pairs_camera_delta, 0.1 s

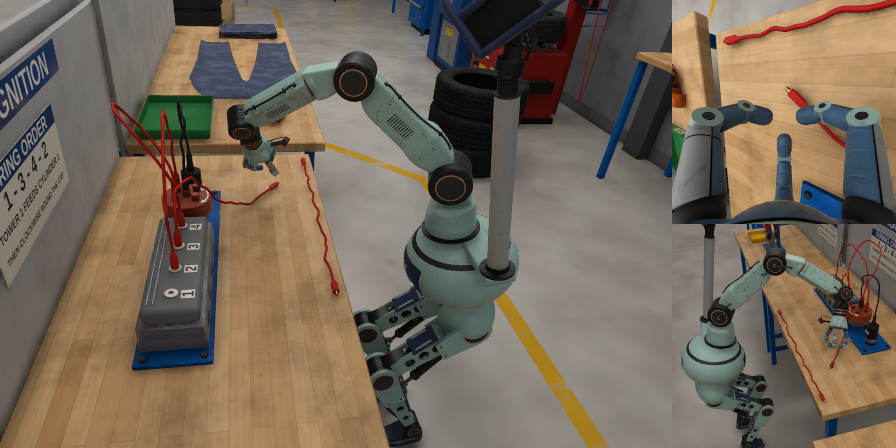R -215 -182 1637, 19 39 90, -35 88 -31, 30, tips 0 -22 133, 20 12 133, -20 12 132. Base. Camera 834, 6 -84 -54

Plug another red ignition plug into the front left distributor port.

position x=+0 y=+20 z=+24 rotation rx=+0.0 ry=+0.0 rz=-0.9 grip=+1 thumb thumb_x=+0 thumb_y=+1 thumb_z=-1 index index_x=+0 index_y=+0 index_z=+0 middle middle_x=+0 middle_y=+0 middle_z=+0 | base forward=+0 left=+0 turn_left=+0.0
